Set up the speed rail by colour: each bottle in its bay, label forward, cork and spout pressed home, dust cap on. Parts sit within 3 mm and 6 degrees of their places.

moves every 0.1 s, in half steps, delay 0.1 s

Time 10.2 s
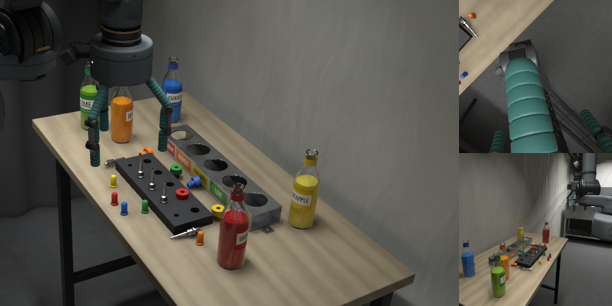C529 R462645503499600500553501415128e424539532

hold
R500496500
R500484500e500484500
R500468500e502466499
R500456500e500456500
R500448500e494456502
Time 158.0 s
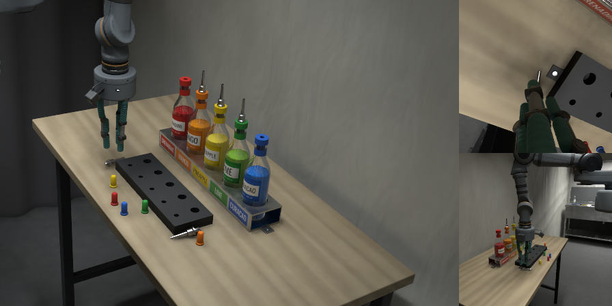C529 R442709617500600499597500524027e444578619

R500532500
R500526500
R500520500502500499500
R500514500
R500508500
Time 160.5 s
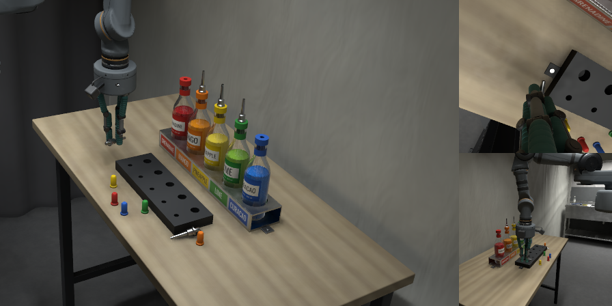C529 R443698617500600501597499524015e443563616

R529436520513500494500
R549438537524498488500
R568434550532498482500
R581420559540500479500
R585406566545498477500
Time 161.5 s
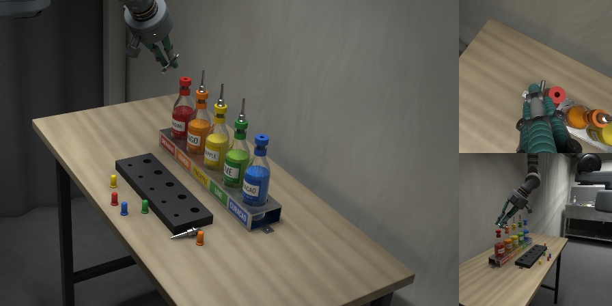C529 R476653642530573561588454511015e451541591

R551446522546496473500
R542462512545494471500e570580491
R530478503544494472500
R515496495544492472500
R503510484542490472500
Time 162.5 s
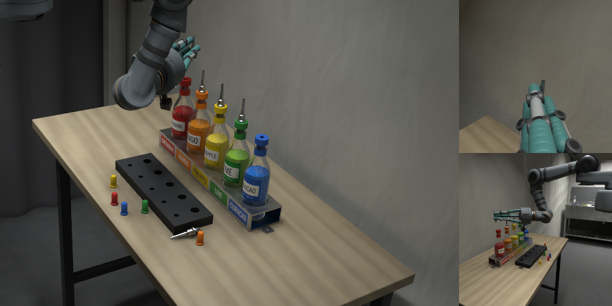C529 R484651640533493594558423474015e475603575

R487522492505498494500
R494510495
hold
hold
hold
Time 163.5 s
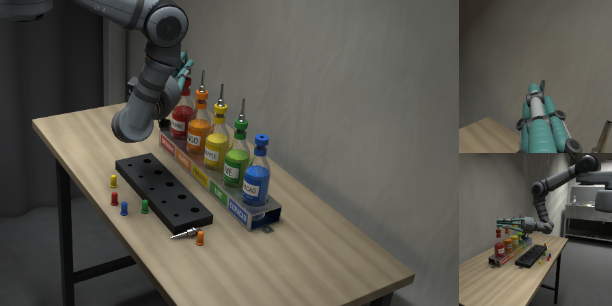C529 R482658638531487594555421471015e473611574

R497512499
R500510500
R501510502
R500510500
R500508500
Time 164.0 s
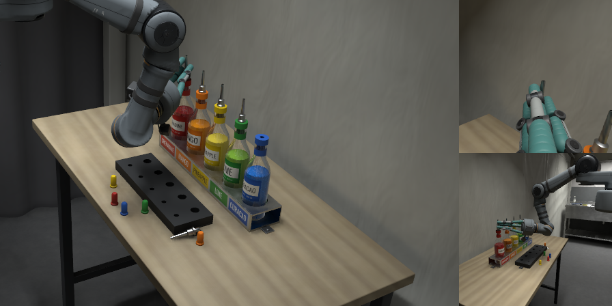C529 R482661638531487594555421471015e472614573

R500504500
hold
hold
R500506500
R500512500
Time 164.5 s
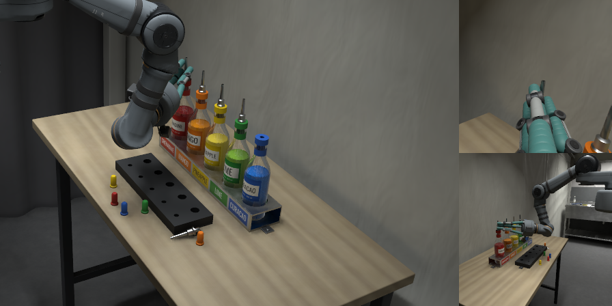C529 R482662638531487594555421471015e471615573

R500518500
R500522500
hold
hold
R501512502
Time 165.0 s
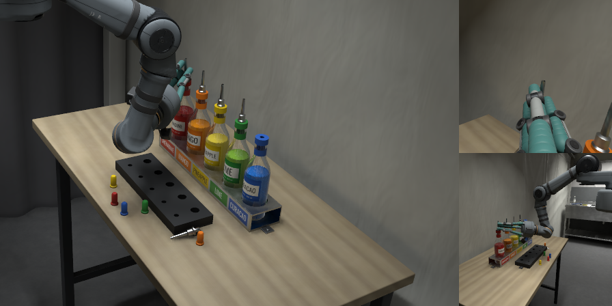C529 R482663638530484594553421470015e470617573

R501502502495500506523
hold
hold
R499498498
hold
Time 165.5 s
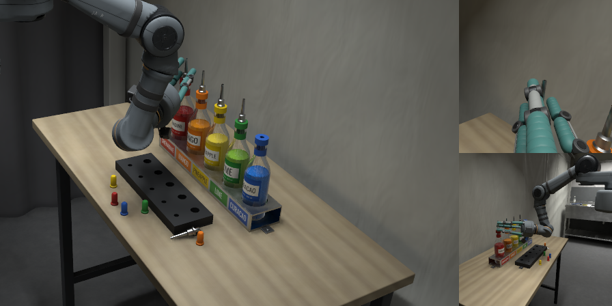C529 R482663638530487594555422471038e471615573

hold
R500498500
R500488500
R500474500
R500454500
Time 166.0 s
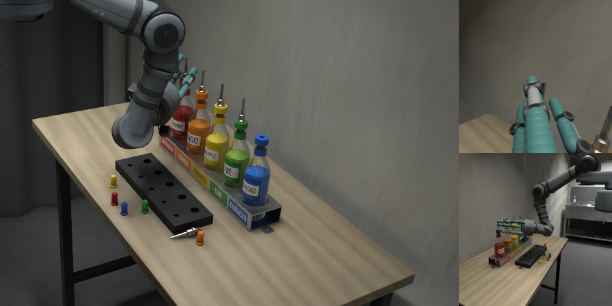C529 R482660638530487594555422472038e472612573

R503438501
R508430504499502503500
R514430506496504508500
R530438508491508518500
R545448509486512528500
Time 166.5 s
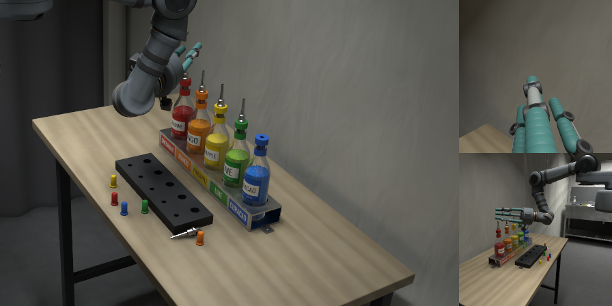C529 R486642639535495594560425474038e477590577

R550452507480518536500
R551456503474522544500
R536468495471522547500
R521482485470522545500
R504500472468524546500
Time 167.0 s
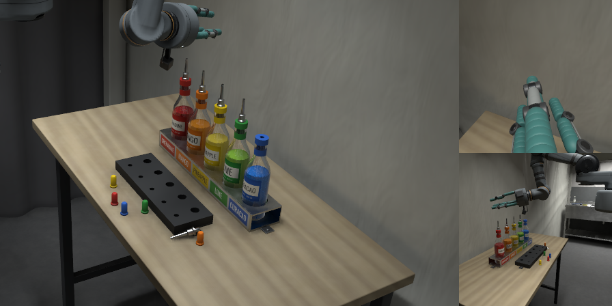C529 R496632638546534582581447476038e466548579

R488518462466524546500
R472536452464524545500
R458552440462524545500
R443568430462524545500
R434578424461524544500
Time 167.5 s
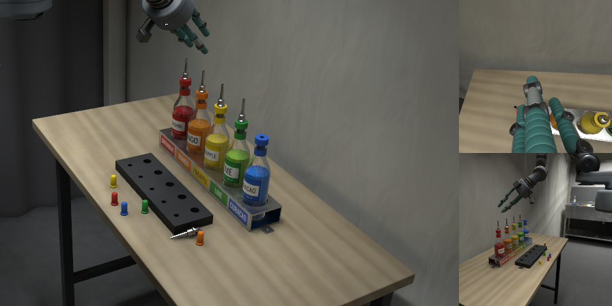C529 R487643624537576553592476470038e449529577

R428582422464524539500
R421584422465522536500
R417582423466520533500
R415582424466520533500
R419582429469518528500
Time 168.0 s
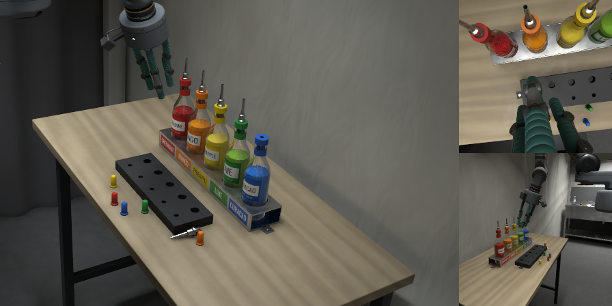C529 R465665602515597519590495456038e451535585

R423584436472514525500
R438576448479512519500
R457564463485508513500
R476546478492504507500
R493526492
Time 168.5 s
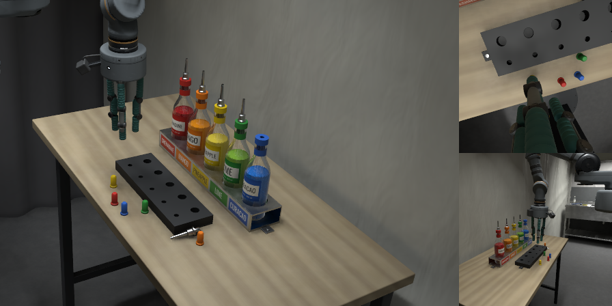C529 R451684590500600500585500448038e458552595

R508514487498498501500
R521508474500496500489
R541510456500490500500
R557514440500484500500
R565518432500480500500
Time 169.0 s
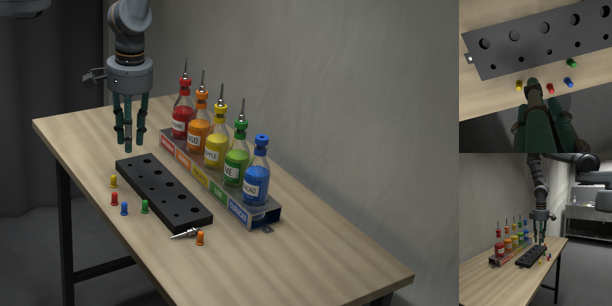C529 R459687581500600500589500454027e466555585

R569520426500480500500
R569518426500480500500
R567518427499480498500
R569520426499480498500
R569520426497480499500
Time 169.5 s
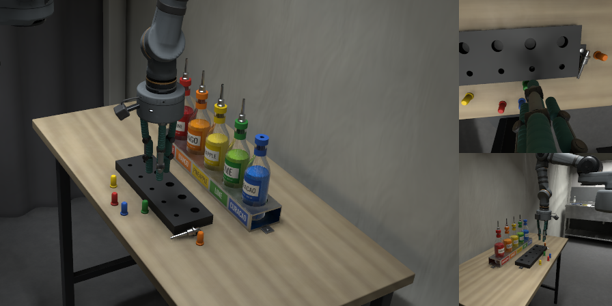C529 R478693560500600500596500473027e479560559

R569520426497478499500
R568522429499478498500
R563526432500480500500
R556530437500482500500
R542532453499488498500
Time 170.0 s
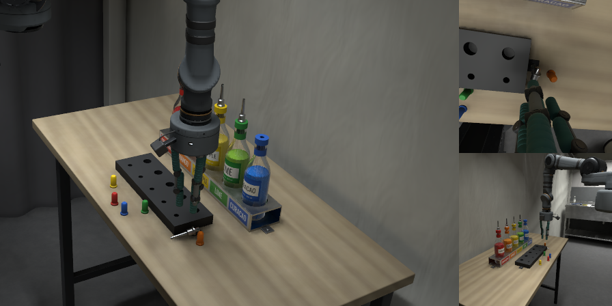C529 R496700541499600500600501492027e484569539

R525528473499492498500
R512516490
R503504497499498498500
R500500500
R500500500
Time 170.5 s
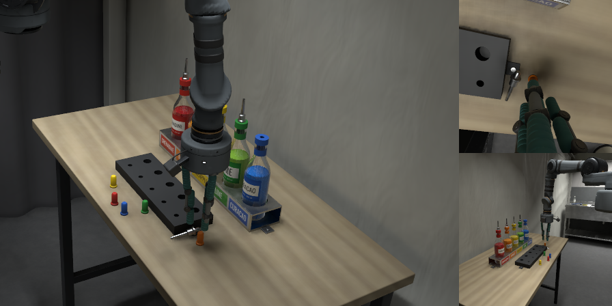C529 R499704537500600500600500496027e485573536

R500502500
R501512504
R504524507
R504538507
R503546503
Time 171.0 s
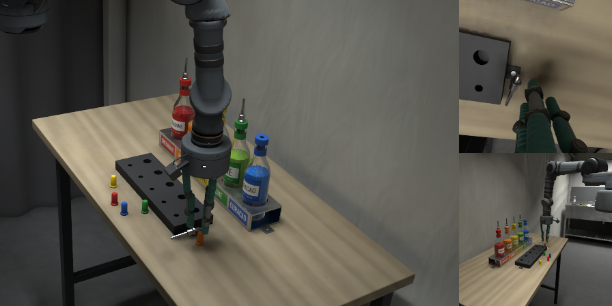C529 R500709539500600500600500496027e486578537

R500540500
R499528498
R500518500
hold
R500502500
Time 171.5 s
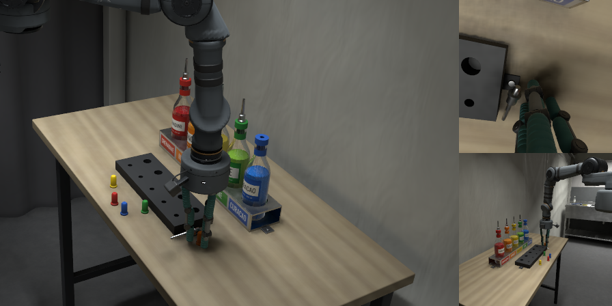C529 R500716539500600500600500496027e486585537

hold
hold
R500500500500500500480
hold
hold
hold
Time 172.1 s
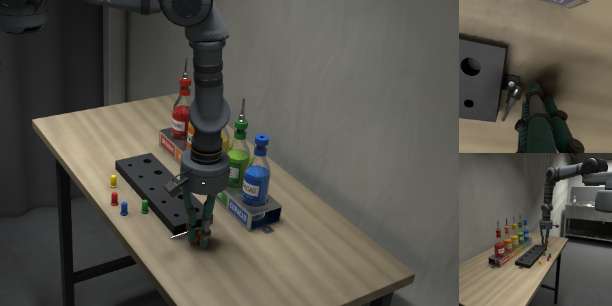C529 R500716538500600500600500496013e486585537

hold
hold
hold
hold
hold
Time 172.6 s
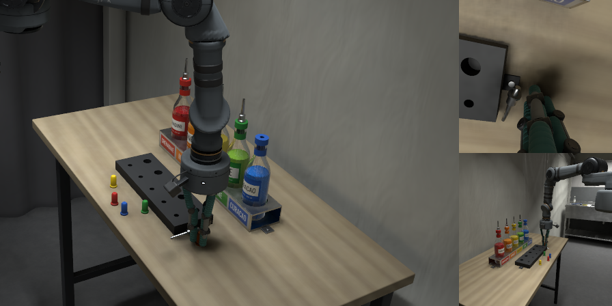C529 R500716538500600500600500496012e486585537

hold
R501482502
R500460506
R499440523
R497426543
R496422560
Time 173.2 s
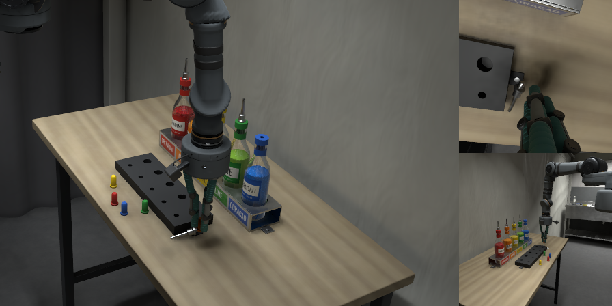C529 R500704543501600500600499496012e485573541

R495424573
R493428580
R494432581
R495436583
R495436585
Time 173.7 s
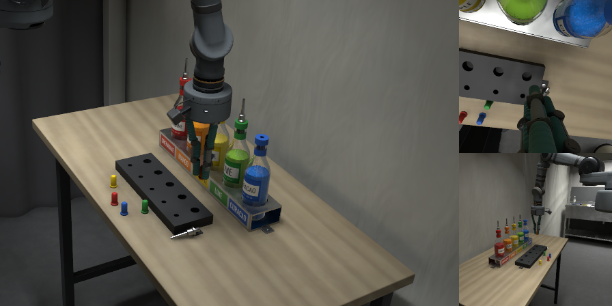C529 R498684565500600500600500496012e477556558

R495436585
R495436585
R495436585
R495436583
R495436583
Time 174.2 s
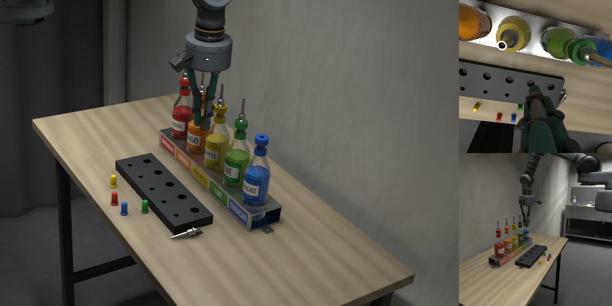C529 R497666588500600499600500496012e466544571

R495436583
R495438583
R495438585502500499500
R496444583
R497452578
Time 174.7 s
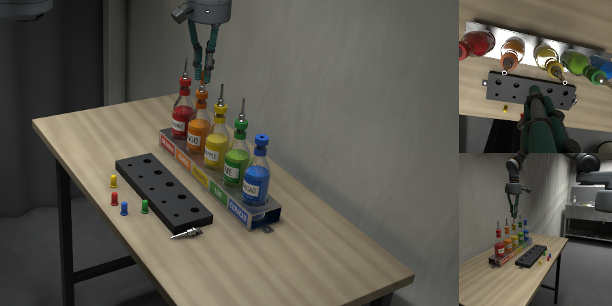C529 R495648611501600500600499496012e457540582

R498474561
R498496540
R500504519
hold
hold
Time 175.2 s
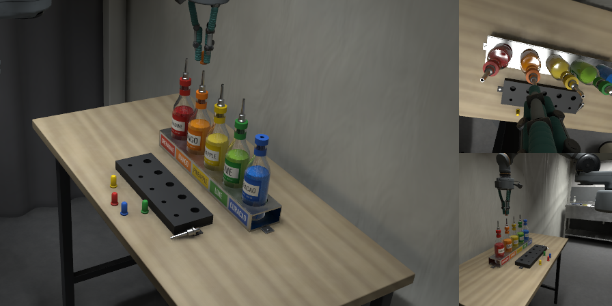C529 R495645621500600500600500495012e456542588

hold
R500508500
R500518500
R500520500
R500518500
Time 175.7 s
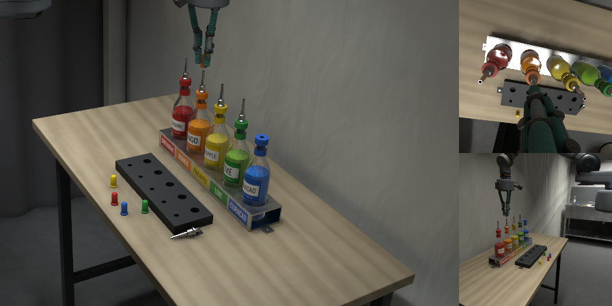C529 R495648621500600500600500495012e456543588

R500518500
R500520500
R503522501
R502524499
R502520499
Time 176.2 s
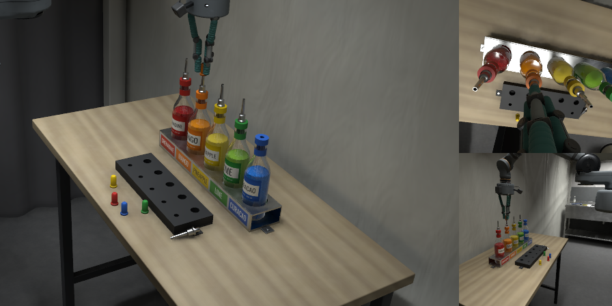C529 R495654621500600500600500496012e458547590

R500514500
R498510501
R500508500
hold
hold
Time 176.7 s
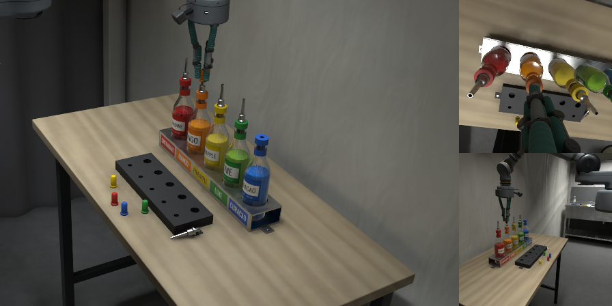C529 R495657621501600500600499496012e459548590

hold
R500502500500500500515
hold
hold
hold
hold
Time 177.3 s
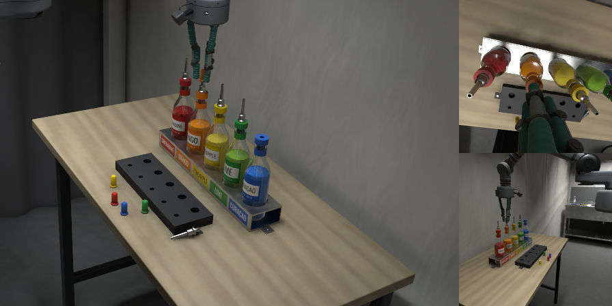C529 R495657621500600500600500496027e459548590

R500498500
R500490500
R500474500
R500452494
R498430482500504500500
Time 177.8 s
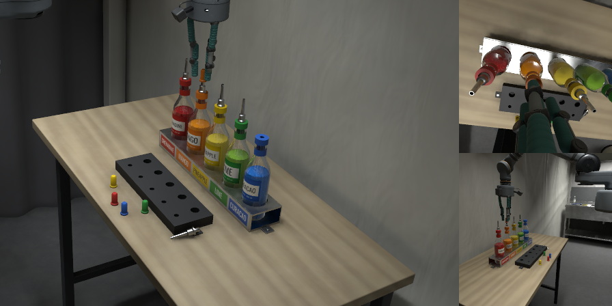C529 R495653621501600500600499496027e457545589

R497428457500510500500
R496442428498518501500
R497466409499526503540
R496492401501532502500
R496512399501536502500
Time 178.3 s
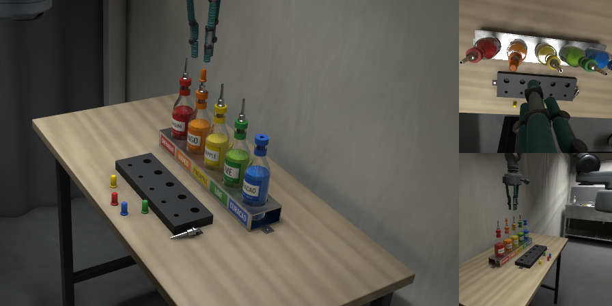C529 R494638604501600500598499479029e453531574

R496526401499538503500
R496540407498538501500
R496552413498538501500
R498560419500538500500
R497568423500538500500
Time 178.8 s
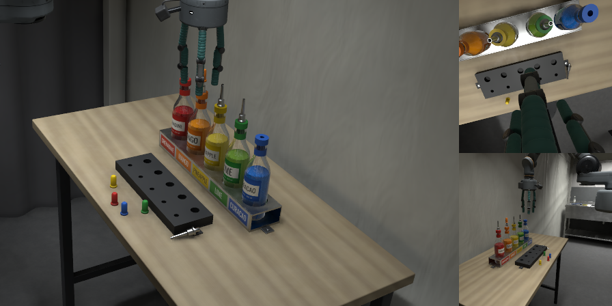C529 R493649578500600500584500445067e459531561

R496574428500536500500
R496578434500536500500
R497580438500538500500
R497582438498538501500
R497582438500538500500
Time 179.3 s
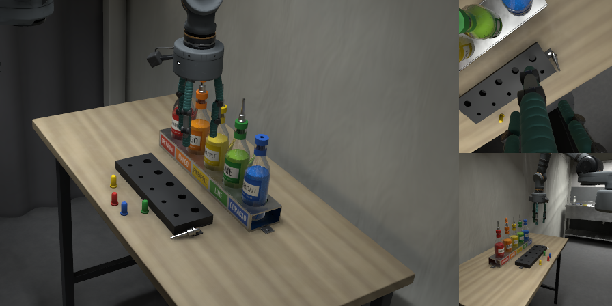C529 R492670559500600500559500419067e472544552

R498582440499536498500
R497582442499534498500
R497578451499530498500
R500568460500522500500
R499552475500514500500
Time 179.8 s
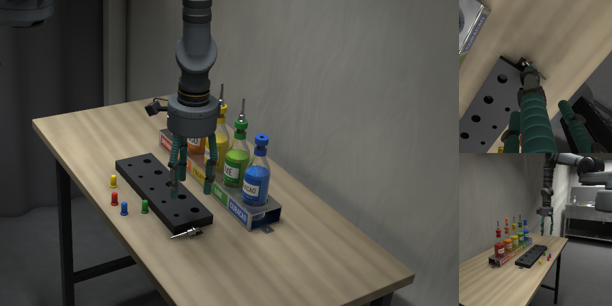C529 R491693544500600500530500405067e483563542

R498530488499508498500
R499510498
R498502501
Re491502505
R500500500
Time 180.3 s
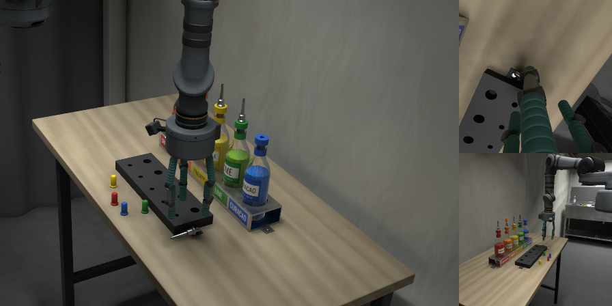C529 R491699541500600500525500403067e484567540

hold
hold
R484504501500502500466
R468508506
R461510508500502500500
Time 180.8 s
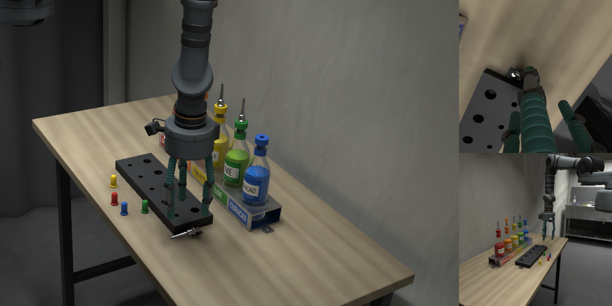C529 R489699541500600500524500403065e483567541

R461510508500504500500
R461508504
R464508505500502500500
R478508503500502500500
R494510500
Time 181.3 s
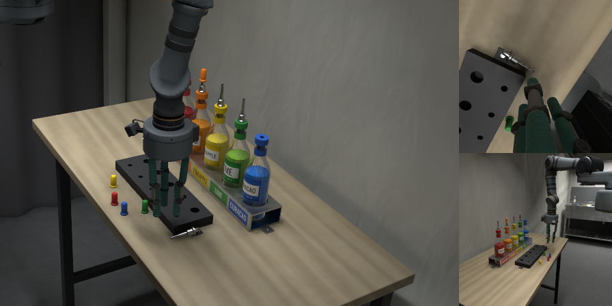C529 R479702543501600500522500402033e484570543

R500522500
R500536500
R500540500
R502538499
R500534500
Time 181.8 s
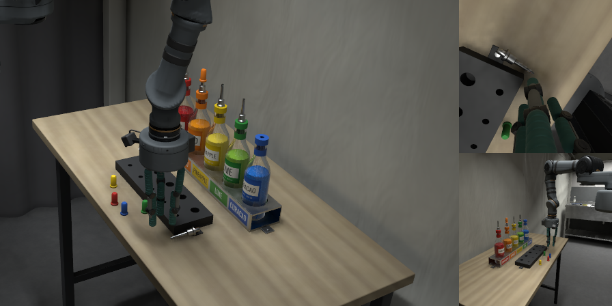C529 R479710543500600500522500402033e485579543

R500528500
R500520500
R500514500
hold
hold
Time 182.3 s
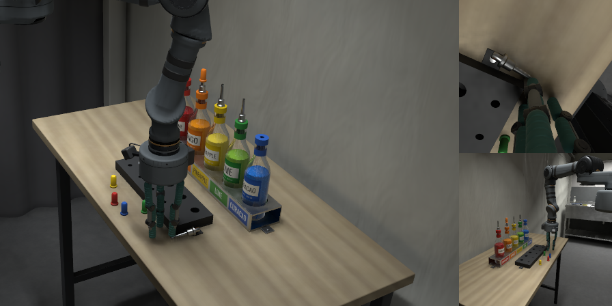C529 R479716543501600500522500402033e485584543

R503502495
R504502492
R503502491
R503502489
R505502488
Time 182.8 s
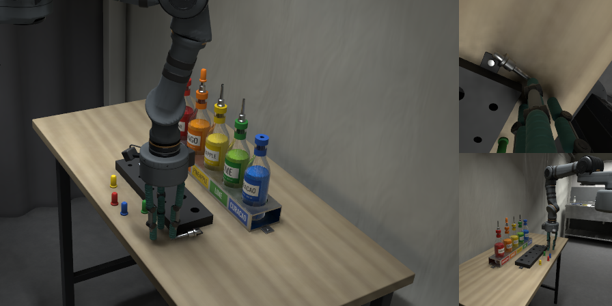C529 R479716541501600500522500402033e485584540

R505502490
hold
R502500499
R500494500
R500484500
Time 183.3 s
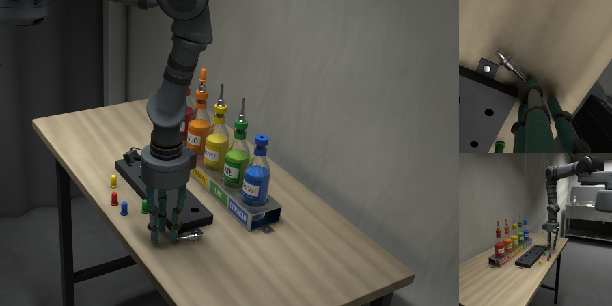C529 R480716540501600500522500402033e485583539

R500468500
R502456499500502500535
R520448498500512500500
R541444498500520500500
R549454497501524502500
